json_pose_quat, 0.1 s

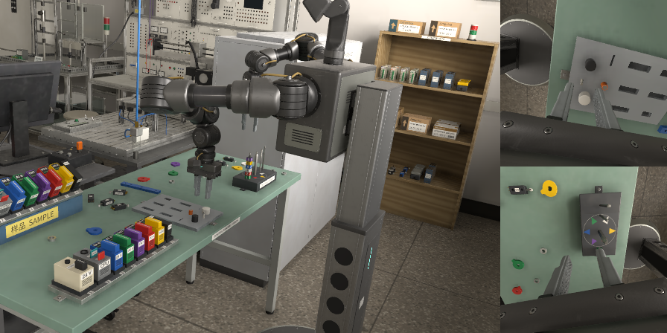R 504 -322 242, 0 0 -100, -97 -24 0, 39. L 392 171 111, 0 0 -100, 100 5 0, 32. Base. Camera -517 1531 761, 45 -84 -31, -86 -50 9
{"right": {"position": [0.504, -0.322, 0.242], "rotation": [0.001, 0.786, -0.618, -0.001], "gripper": 0.039}, "left": {"position": [0.392, 0.171, 0.111], "rotation": [0.001, -0.688, -0.725, -0.001], "gripper": 0.032}, "base": [0.000, 0.000, 0.000]}

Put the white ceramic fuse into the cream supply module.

{"right": {"position": [0.504, -0.321, 0.242]}, "left": {"position": [0.393, 0.154, 0.080], "rotation": [-0.002, -0.688, -0.725, 0.000]}}
